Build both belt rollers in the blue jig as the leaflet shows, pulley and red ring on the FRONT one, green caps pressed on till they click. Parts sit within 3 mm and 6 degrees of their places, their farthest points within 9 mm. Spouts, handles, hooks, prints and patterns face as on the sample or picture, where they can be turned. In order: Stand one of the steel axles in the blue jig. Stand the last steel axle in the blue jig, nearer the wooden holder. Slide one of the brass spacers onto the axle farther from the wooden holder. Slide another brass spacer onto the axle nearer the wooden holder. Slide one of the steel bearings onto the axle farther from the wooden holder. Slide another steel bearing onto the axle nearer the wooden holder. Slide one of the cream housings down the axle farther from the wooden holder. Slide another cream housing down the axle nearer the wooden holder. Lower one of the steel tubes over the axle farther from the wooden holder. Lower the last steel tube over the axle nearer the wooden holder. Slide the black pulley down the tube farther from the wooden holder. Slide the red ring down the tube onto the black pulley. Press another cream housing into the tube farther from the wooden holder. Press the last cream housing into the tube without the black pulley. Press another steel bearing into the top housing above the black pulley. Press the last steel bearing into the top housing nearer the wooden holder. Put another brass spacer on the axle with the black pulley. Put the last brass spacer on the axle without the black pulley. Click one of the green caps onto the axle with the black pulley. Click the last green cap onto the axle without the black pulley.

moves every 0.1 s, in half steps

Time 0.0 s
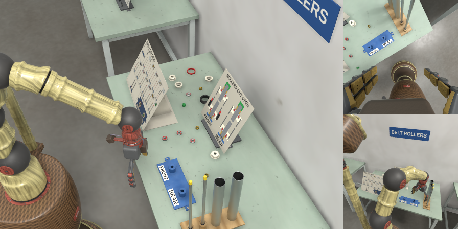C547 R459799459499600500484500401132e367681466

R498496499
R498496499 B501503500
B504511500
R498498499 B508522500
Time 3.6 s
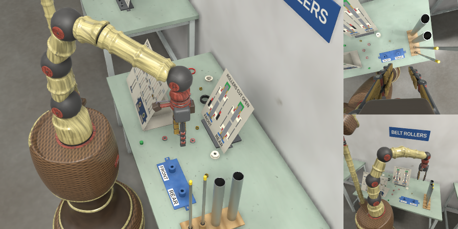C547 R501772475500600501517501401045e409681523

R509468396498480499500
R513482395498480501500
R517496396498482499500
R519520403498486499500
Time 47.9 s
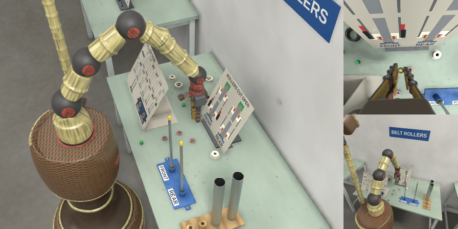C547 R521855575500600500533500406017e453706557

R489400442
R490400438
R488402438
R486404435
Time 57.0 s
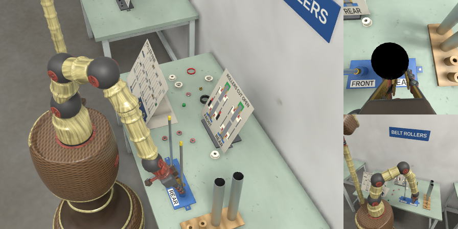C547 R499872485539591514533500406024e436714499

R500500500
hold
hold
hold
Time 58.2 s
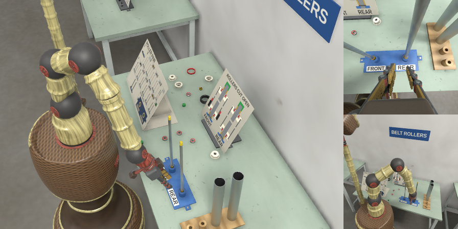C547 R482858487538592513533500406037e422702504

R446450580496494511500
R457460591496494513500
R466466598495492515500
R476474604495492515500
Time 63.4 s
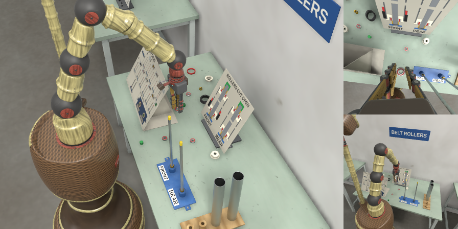C547 R498822564501600500549500413027e423684547

R497388461
R496388459
R494388458
R493390454
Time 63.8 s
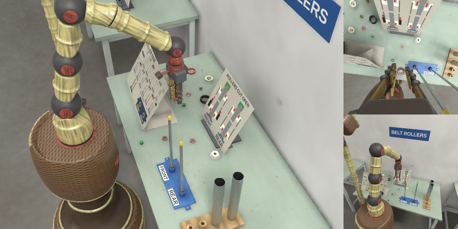C547 R498802556500600500549500413027e409678542

R493394448
R494398439
R492408431
R490424415
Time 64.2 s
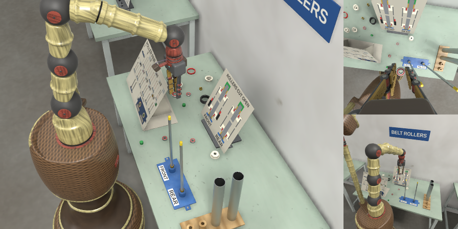C547 R496780542500600501549500413027e398676538

R488446404
R488478402
R489508413
R491526441
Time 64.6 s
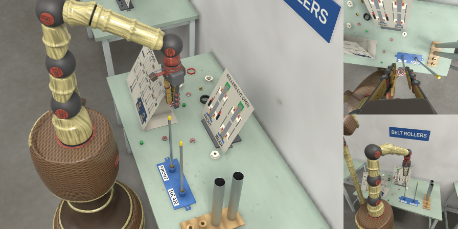C547 R494777523500600501549501413027e395676536

R493526469
R495514488
hold
hold
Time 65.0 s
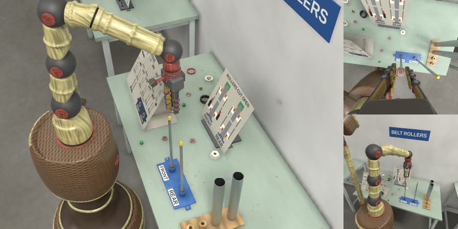C547 R494780521500600500549500413027e396676535

hold
hold
R497498495
hold
hold
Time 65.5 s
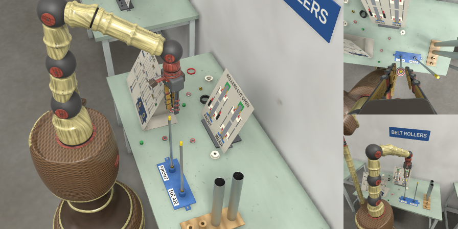C547 R494780521500600500549500413027e396676535

hold
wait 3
R493504496
R488512492
R482520490
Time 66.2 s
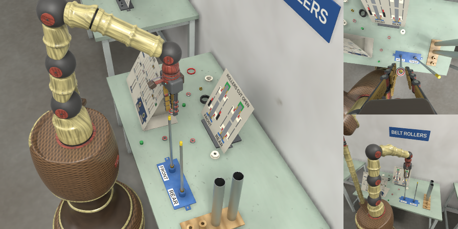C547 R492782520500600500549500413027e396676535

R479524487
R484522491
R493514496
R496510499
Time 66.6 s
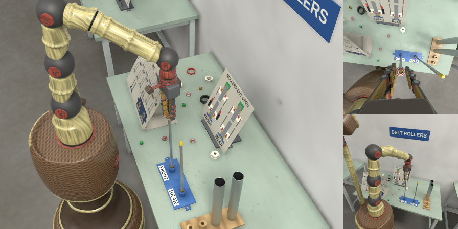C547 R490787519500600500549500413027e395676535

R498510499
hold
hold
hold
R497508497
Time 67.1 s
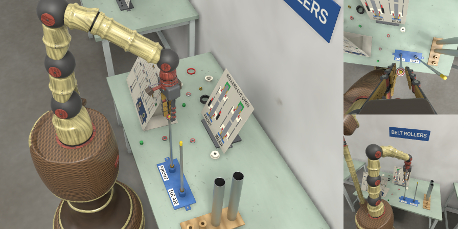C547 R490788519500600500549500413027e396676535

R497518497501500498500
R496516499504500493500
R496508499508500488500
R493504496513500479500
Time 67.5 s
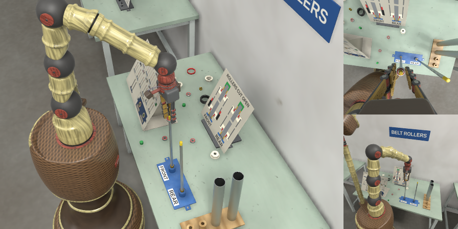C547 R490791519504600503549500413027e395676535

R491502495515500471500
R489502495516500467500
R491502495519500466500
R494502494518500468500
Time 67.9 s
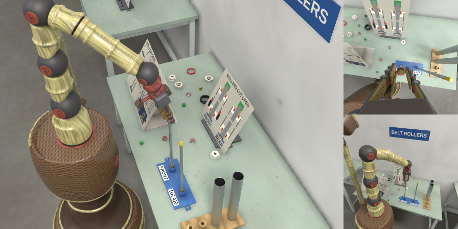C547 R489792518527595515549500413027e384675536

R494502494515500471500
R495502496510500480500
R497502497506500487490
R499504497501500498500
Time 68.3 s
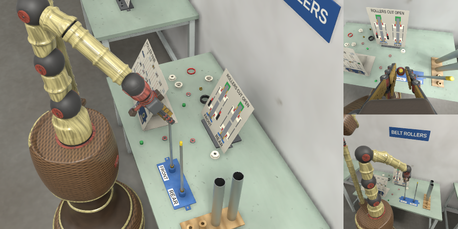C547 R488792518542588523549499413027e379675538

R498508499498500506500
R499514502495500511500
R499522502495500511500
R498544501
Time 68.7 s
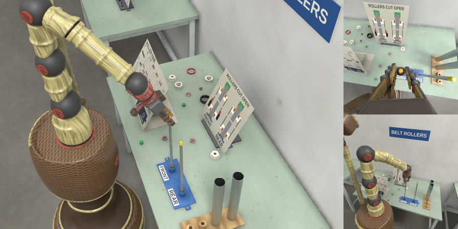C547 R489795518537591520549500413027e382675537

R498570501
R498594501
R496604499499500502500
R496612499
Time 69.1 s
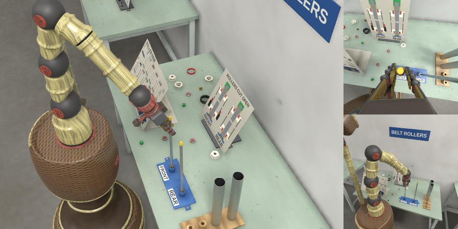C547 R489813518536591520549500413027e395676531

R496612499
R496612499
R494612500
R496612501
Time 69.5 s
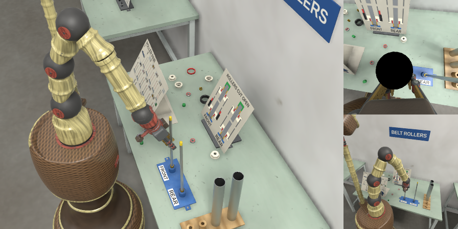C547 R489837518535591520549500413027e415684523

R496612501
R496608499
R496600499
R498580499
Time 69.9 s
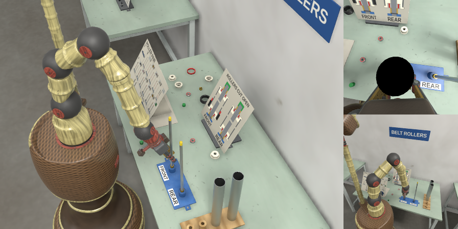C547 R489860518535591520549500413027e429699518

R498558501
R498536499
R498524499
R498514499
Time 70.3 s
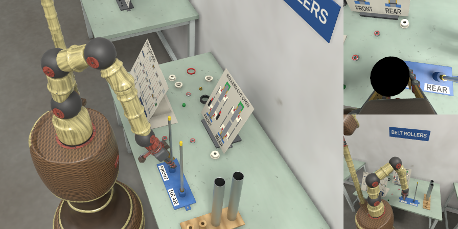C547 R488869518536591520549500413027e432707517

R498508499
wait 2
R498500499
R498498499500500500512
hold
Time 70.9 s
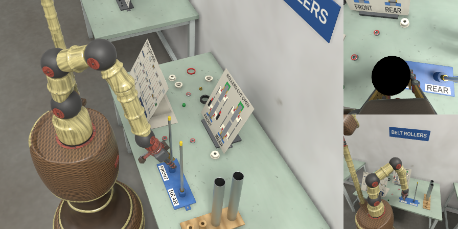C547 R488870518536591520549500413026e432708516

hold
hold
R498496499
hold
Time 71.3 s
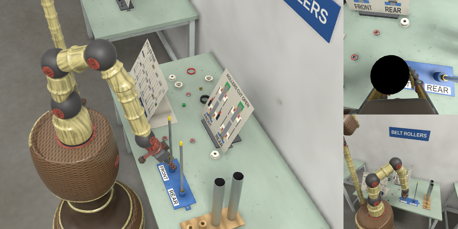C547 R488870518536591520549500413039e432708516

hold
hold
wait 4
R489488496
R478478489
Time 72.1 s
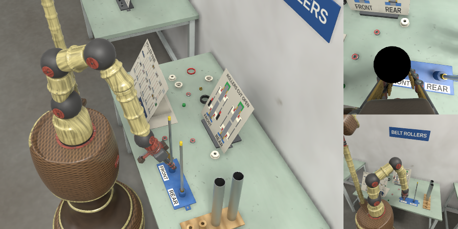C547 R487869517536591520549500413039e432708516

R460458481e451472502
R444440479499500502510
R440422498496502505500
R448416526495504509500
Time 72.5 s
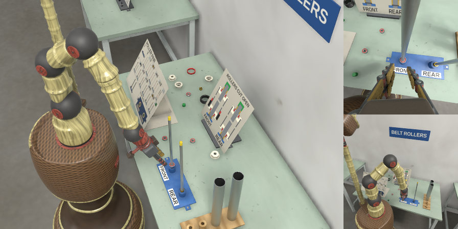C547 R476856515534592518548499412039e419697519

R467428553494506513500
R485442571493506515500
R502458574493504515500
R517476566496504513500
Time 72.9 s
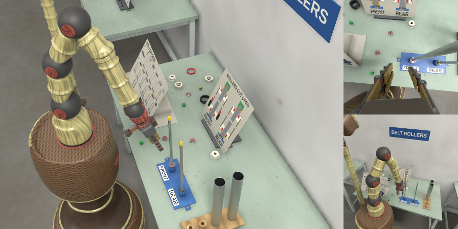C547 R474844529526596511544499410049e413684529

R525488560498504512500
R530494557497504510500
R535500555497504510500
R541506550497506510500
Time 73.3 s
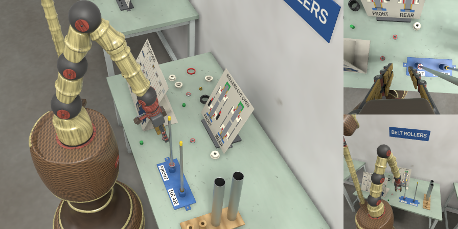C547 R481845541518598508541500409049e421683536

R548512548497506510500
R563522553496506511500
R575532556495508515500
R583542557495508517500
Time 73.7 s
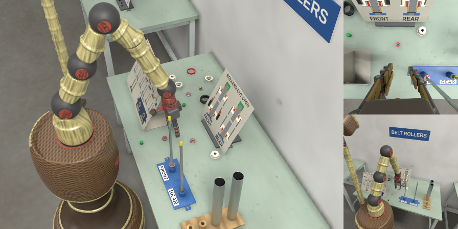C547 R493850551510599503537500407049e435690543

R582550553495508515500
R576558546497506510500
R568564538498504506500
R551564526
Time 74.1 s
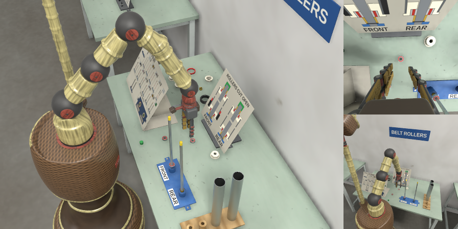C547 R512865562499600499533499406049e455705551

R533556516
R515536507
R504514501
hold
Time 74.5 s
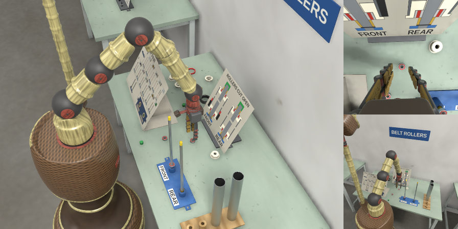C547 R516872564500600500533500406049e462712554

hold
hold
hold
R497508495
R499520491
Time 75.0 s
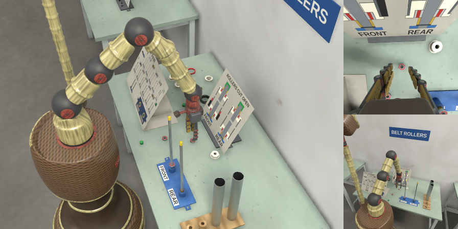C547 R515872564500600500533500406049e463713554

R499536491
R498542493500500500486
R495536494
R497520497
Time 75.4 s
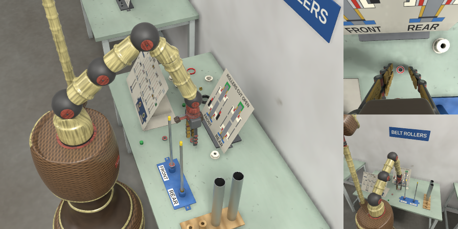C547 R515881562500600500533500406049e468719554

R498506499
hold
hold
hold
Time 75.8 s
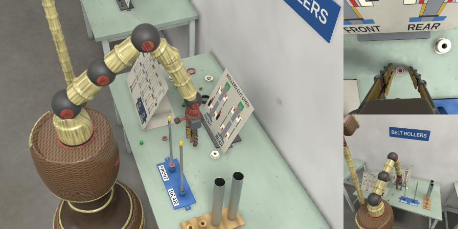C547 R516882562500600500533500406048e468719554

hold
R499502498500500500478
hold
hold
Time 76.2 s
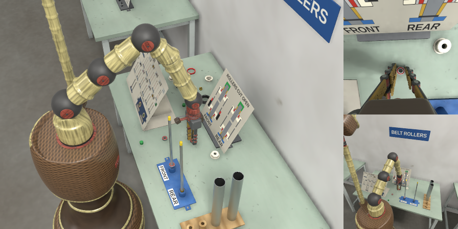C547 R516882562500600500533500405027e468719554

hold
hold
R496500499501500498496
hold
hold
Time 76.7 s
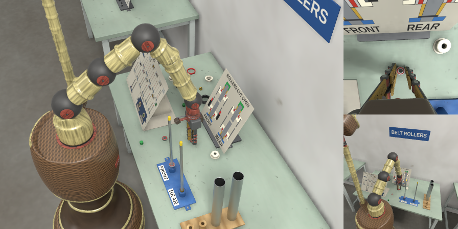C547 R516882562500600500533500405027e468719553

R496488499
R496470499
R497440495
R495414488
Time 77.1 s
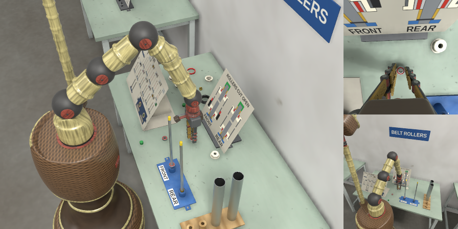C547 R515876562501600500533500406027e465715553

R494398477
R495392467
R493392460
R494394458
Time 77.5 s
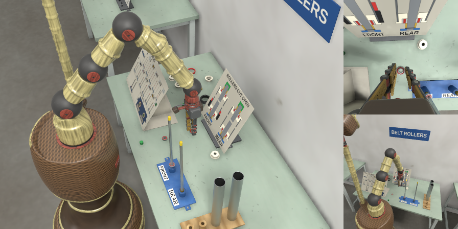C547 R515854556501600500533500406027e451701547

R495394456
R493394454
R492396451
R493398450
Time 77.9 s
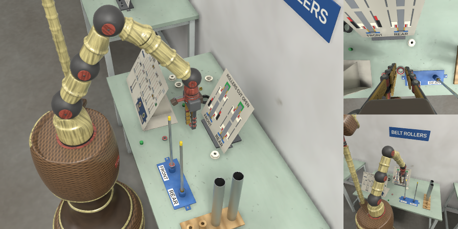C547 R513833547501600500533500406027e437691541

R493396448
R494398446
R492398443
R493400441
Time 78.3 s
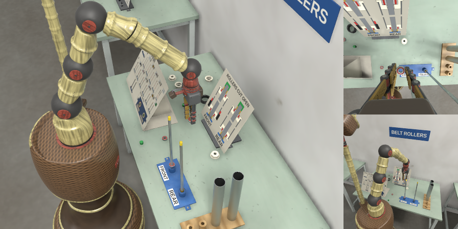C547 R512812536501600501533500405027e424684537

R492402439
R490404436
R491404433
R490410430
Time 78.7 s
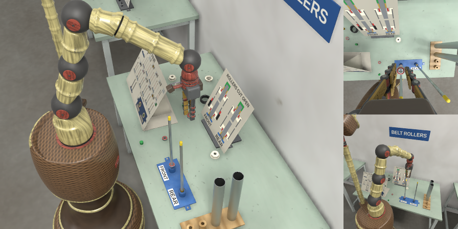C547 R511794524501600501533500405027e414681533

R488416423
R487426414
R486442404
R486462397
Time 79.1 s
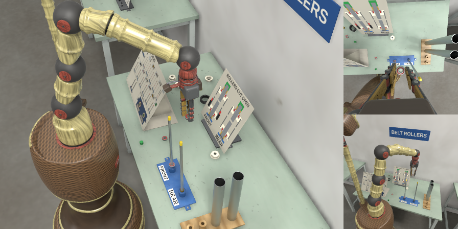C547 R508776505501600501533501405027e409680530

R484492401
R485518414498498501500
R488528444
R494526473
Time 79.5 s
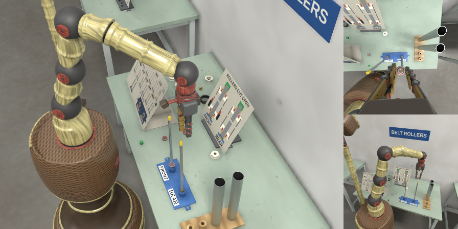C547 R506778488500600501533501406027e412681525

R497514491
hold
R497496501
hold
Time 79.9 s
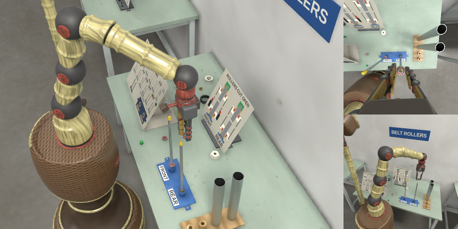C547 R505780486500600500533500406027e412681524

hold
hold
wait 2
R492502500
R484510497
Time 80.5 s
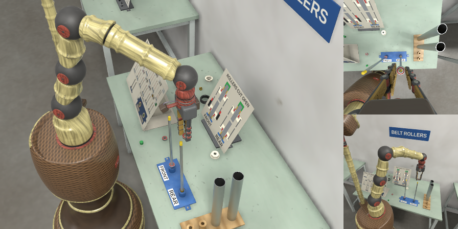C547 R505781486500600500533500406027e412681524

R477520493
R473524492
R479522494
R490514497
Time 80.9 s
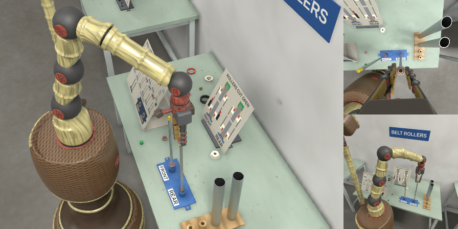C547 R500786485500600500533500406027e410680524

R496512499
R498510499
R498506501
hold
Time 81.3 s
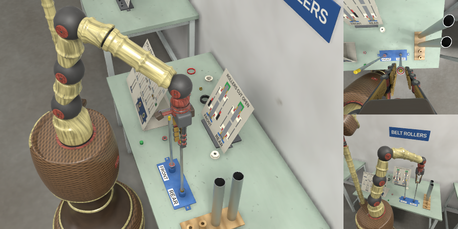C547 R501789485500600500533500406027e411681524

hold
hold
R498508499
R498516499501500498500
R496516499502500492500
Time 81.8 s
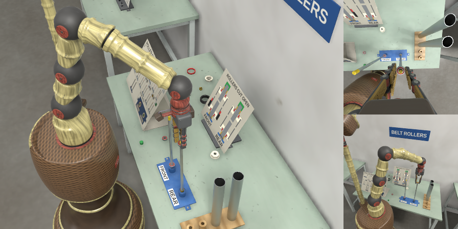C547 R501790485500600500533500406027e412681524

R496508501504500487500
R494504500509500478500
R492504498511500470500
R491504495513500464500
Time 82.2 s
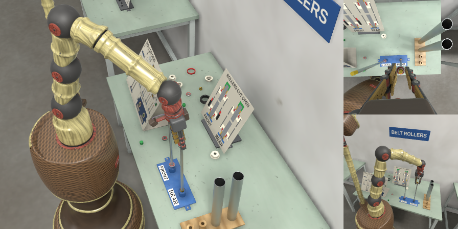C547 R500792485516599506533500406027e405679525

R490504497513500464500
R492504498511500466500
R494504498509502469500
R494504498507502477500
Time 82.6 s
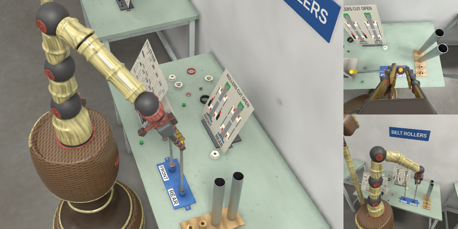C547 R499793484540591514533500406027e397677526

R496502499504500487490
R498504499501500498500
R499508502498500506500
R501514503497500510500
